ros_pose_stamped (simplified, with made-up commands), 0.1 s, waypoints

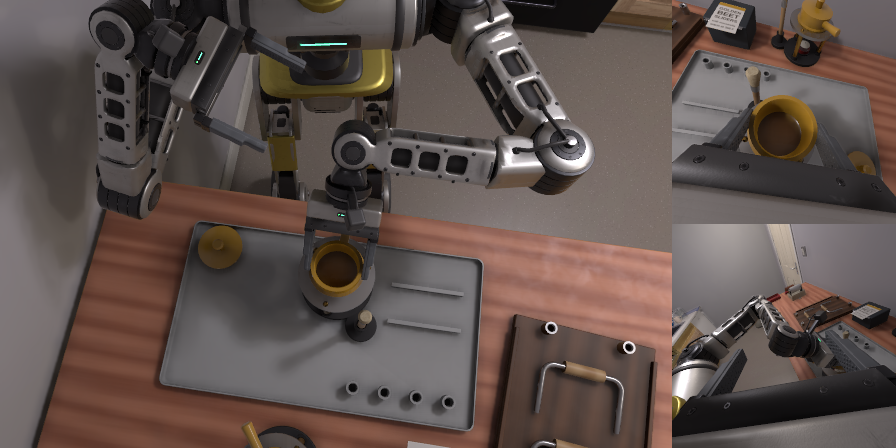R 277 -61 390, 38 88 -29, 90 -42 -11, 110. L 448 11 167, 69 -14 -71, -20 -98 0, 84. Base. Camera 618 10 979, -29 0 -96, 3 100 -1
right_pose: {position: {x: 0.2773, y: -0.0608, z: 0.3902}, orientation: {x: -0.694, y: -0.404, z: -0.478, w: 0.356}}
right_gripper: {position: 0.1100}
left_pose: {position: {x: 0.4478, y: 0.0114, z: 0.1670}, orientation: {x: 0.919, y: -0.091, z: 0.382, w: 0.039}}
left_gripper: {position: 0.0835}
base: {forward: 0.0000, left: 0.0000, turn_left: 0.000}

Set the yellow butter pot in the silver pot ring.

right_pose: {position: {x: 0.2776, y: -0.0606, z: 0.3907}, orientation: {x: -0.694, y: -0.404, z: -0.478, w: 0.356}}
left_pose: {position: {x: 0.4478, y: 0.0105, z: 0.1502}, orientation: {x: 0.919, y: -0.092, z: 0.382, w: 0.039}}
left_gripper: {position: 0.0735}
base: {forward: 0.0003, left: 0.0000, turn_left: 0.000}
